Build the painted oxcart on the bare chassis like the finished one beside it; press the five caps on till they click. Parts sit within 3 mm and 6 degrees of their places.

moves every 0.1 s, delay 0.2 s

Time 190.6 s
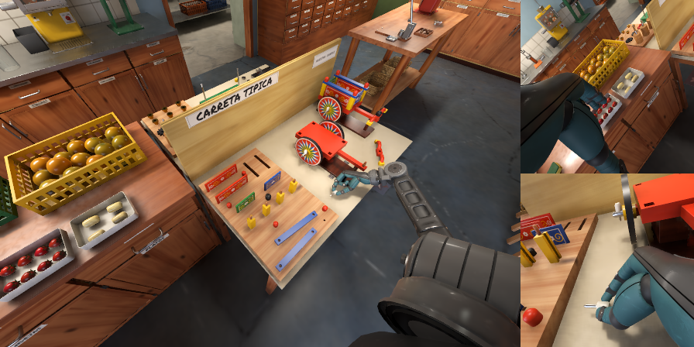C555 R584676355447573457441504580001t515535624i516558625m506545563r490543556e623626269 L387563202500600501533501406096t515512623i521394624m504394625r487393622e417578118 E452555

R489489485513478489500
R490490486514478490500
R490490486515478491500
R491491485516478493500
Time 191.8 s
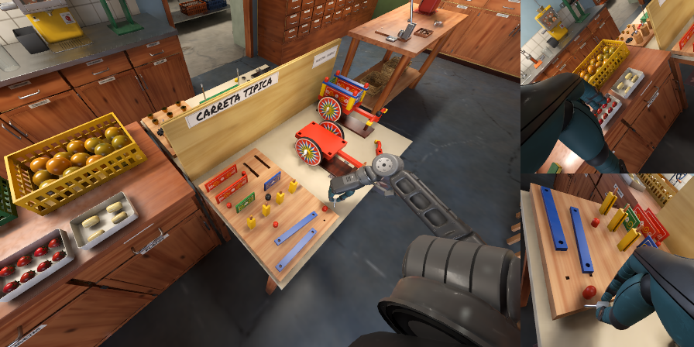C555 R574665338501600503400501498001t515535624i516558625m506545563r490543556e632617258 L387563202500600501533501405096t515512623i521394624m504394625r487393622e417578118 E452555

R494498483517478506500e486514473
R493500483516478508500e490507475
R494501483516477509500
R494502482515477510500
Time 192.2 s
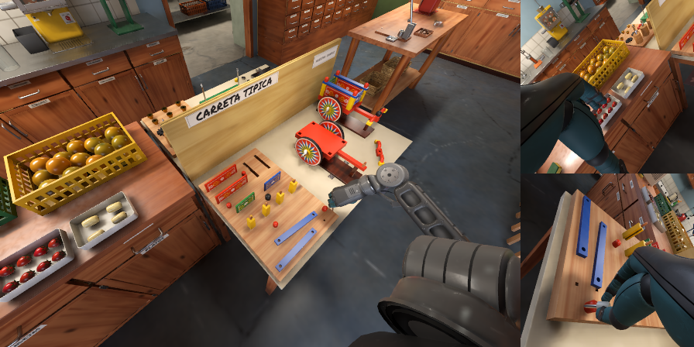C555 R571663330487595530408499462001t515535624i516558625m506545563r490543556e628620245 L387563202500600501533501406096t515512623i521394624m504394625r487393622e417578118 E452555

R494504481514478511500
R496510487512480511500
R498516493509483510500
R499513498505489506500
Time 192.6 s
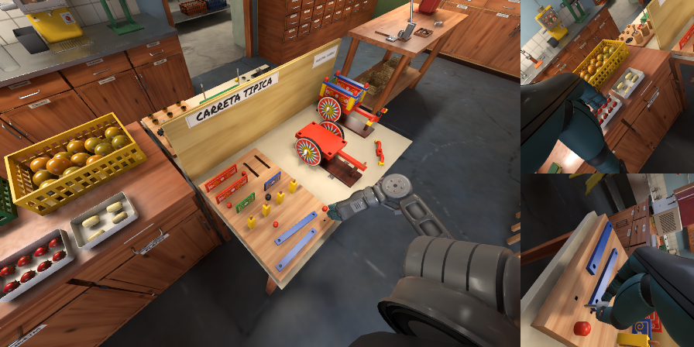C555 R568664324464584540423498436001t515535624i516558625m506545563r490543556e626621238 L387563202500600501533501406096t515512623i521394624m504394625r487393622e417578118 E452555

R500505500502496502500
hold
hold
hold
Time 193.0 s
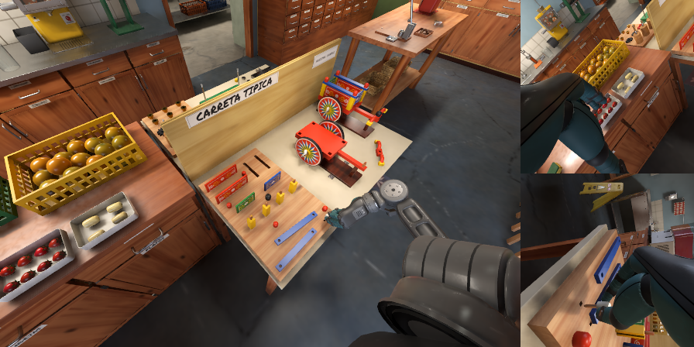C555 R566668322450577540435497424001t515535624i516558625m506545563r490543556e625622238 L387563202500600501533501406096t515512623i521394624m504394625r487393622e417578118 E452555

R499502499
R498504498499500500500
R498504498
R499503500
R500503500
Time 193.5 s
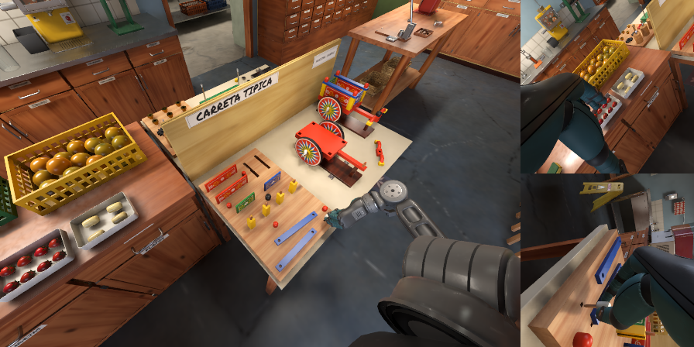C555 R566669322450577539435497424001t515535624i516558625m506545563r490543556e625623238 L387563202500600501533501406096t515512623i521394624m504394625r487393622e417578118 E452555

hold
R500502500
R500502500
R500502500
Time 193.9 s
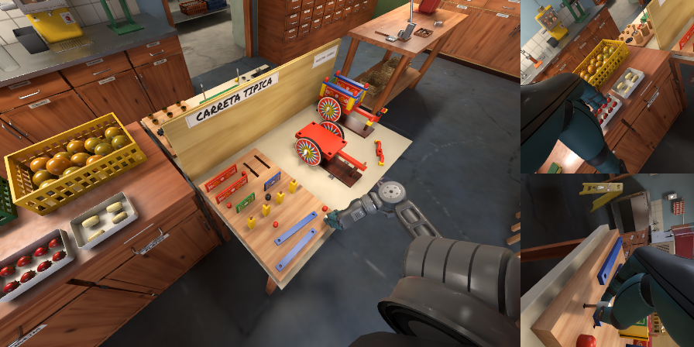C555 R566670321450577539435497424001t515535624i516558625m506545563r490543556e624623238 L387563202500600501533501406096t515512623i521394624m504394625r487393622e417578118 E452555

R500502500
R500503500
R500504500
R500505500
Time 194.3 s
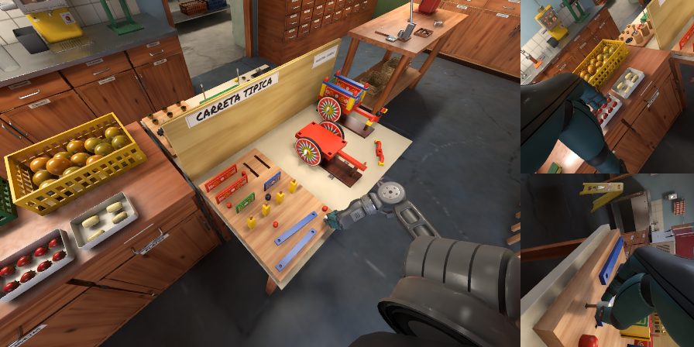C555 R566671322450577539435497424001t515535624i516558625m506545563r490543556e624623238 L387563202500600501533501406096t515512623i521394624m504394625r487393622e417578118 E452555

R500506500
R500506500
R500506500
R500505500
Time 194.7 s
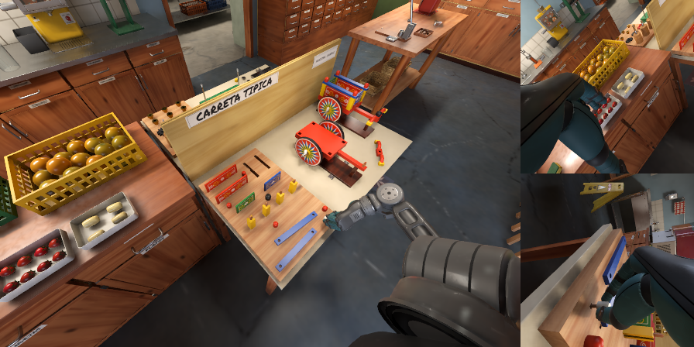C555 R566673322450577539435497424001t515535624i516558625m506545563r490543556e624623238 L387563202500600501533501406096t515512623i521394624m504394625r487393622e417578118 E452555

R499505500
R499505500
R500504500
R500500500
